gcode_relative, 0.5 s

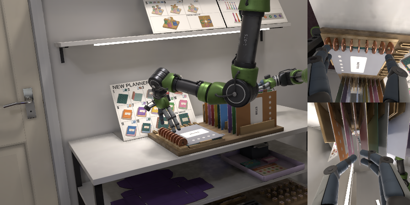R 573 -204 945, -3 98 -21, -100 -3 2, 7, tips 0 -13 146, 12 11 147, -12 11 146. L 491 355 884, -4 -23 -97, 100 -6 -2, 126, tips 0 75 145, 12 -74 146, -12 -74 146. Base. Camera -796 1016 1295, 89 -41 -21, -43 -90 -8

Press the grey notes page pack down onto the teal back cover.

T1 G91 G1 X-0.1 Y-0.4 Z0.0 A0.0 B0.0 C0.0 S7.0
T2 G91 G1 X-1.7 Y-62.7 Z-37.0 A-0.6 B0.4 C-0.2 S126.1
